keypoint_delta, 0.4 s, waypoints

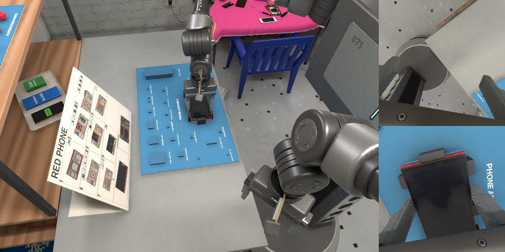R 41 783 683, 0 100 0, -99 0 -15, 77. L 178 592 206, 0 100 0, -76 0 65, 110. Base. Camera 836, 0 80 60, 100 0 0

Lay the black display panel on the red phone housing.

R500505500514500502484499498 L500500499502499504500500501 B500500500
